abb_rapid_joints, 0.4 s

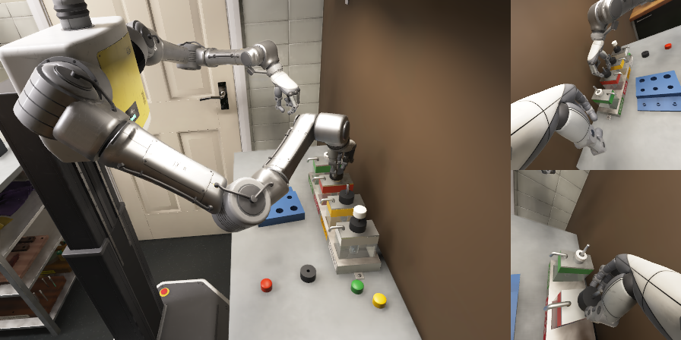R joints 48 13 -48 81 41 -64 5, 685 73 1010, 0 0 -100, 60 80 0, 34, tips 14 24 134, 26 75 136, 7 73 135, -11 47 60. L joints 16 67 -20 122 71 -61 -3, 551 345 1099, 0 0 -100, -71 71 -1, 6, tips 17 -34 123, 18 -67 124, 7 -46 80, -11 -43 71. Torso joints 922. Base. Camera 431 -769 1615, -1 82 -57, 100 -3 -7
T_ROB_R: MoveAbsJ [47.7,12.8,-47.8,81.2,41.1,-63.6,5.3], vmax, fine, tool0;
T_ROB_R: g_MoveTo 34.2;
T_ROB_R: Set_thumb [14.1,23.6,134.1];
T_ROB_R: Set_index [25.8,74.8,135.5];
T_ROB_R: Set_middle [6.9,73.2,135.1];
T_ROB_R: Set_ring [-10.7,46.5,60.5];
T_ROB_L: MoveAbsJ [15.7,67.3,-20.0,122.5,71.4,-60.7,-2.8], vmax, fine, tool0;
T_ROB_L: g_MoveTo 6.3;
T_ROB_L: Set_thumb [17.0,-34.4,122.6];
T_ROB_L: Set_index [18.1,-67.3,124.1];
T_ROB_L: Set_middle [7.0,-46.4,79.9];
T_ROB_L: Set_ring [-10.5,-43.3,71.2];
Set_torso [922.4];
Set_base [0.0,0.0,0.0];

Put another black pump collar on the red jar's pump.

T_ROB_R: MoveAbsJ [45.0,8.3,-51.2,82.2,14.8,-73.4,45.9], vmax, fine, tool0;
T_ROB_R: g_MoveTo 19.3;
T_ROB_R: Set_thumb [17.1,47.4,128.0];
T_ROB_R: Set_index [23.6,59.6,131.6];
T_ROB_R: Set_middle [6.6,64.4,132.0];
T_ROB_R: Set_ring [-10.7,46.6,60.5];
T_ROB_L: MoveAbsJ [15.8,67.4,-19.9,122.5,71.5,-60.8,-2.8], vmax, fine, tool0;
T_ROB_L: g_MoveTo 5.9;
T_ROB_L: Set_thumb [17.2,-34.4,122.7];
T_ROB_L: Set_index [17.8,-66.9,124.0];
T_ROB_L: Set_middle [6.9,-46.6,80.2];
T_ROB_L: Set_ring [-10.4,-44.0,70.8];
Set_torso [921.4];
Set_base [0.0,-0.1,0.0];
